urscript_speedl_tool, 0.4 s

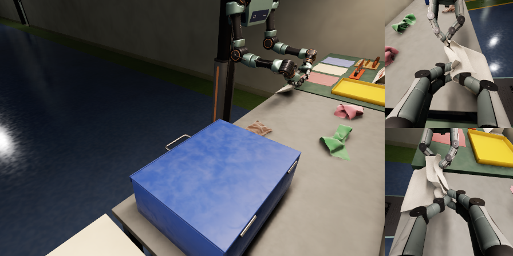R 674 541 1383, 60 63 50, 74 -19 -64, 0, tips 0 -5 145, 12 5 148, -12 2 146. L 735 548 1470, -47 54 -70, -74 20 65, 0, tips 0 15 142, 12 3 144, -12 5 144. Base. Camera 1458, 0 54 84, 100 0 0

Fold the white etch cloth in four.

speedl(in_tool([-0.047, 0.100, 0.039, -0.05, -0.01, -0.07]), a=5) # right
rq_move(255) # right
set_thumb([0.000, 0.000, 0.000]) # right
set_index([0.000, -0.003, 0.000]) # right
set_middle([0.000, 0.000, 0.000]) # right
speedl(in_tool([-0.046, -0.098, 0.031, 0.06, -0.01, 0.09]), a=5) # left
rq_move(255) # left
set_thumb([0.000, 0.000, 0.000]) # left
set_index([0.000, 0.000, 0.000]) # left
set_middle([0.000, 0.000, 0.000]) # left
set_base([0.000, 0.000, 0.000])
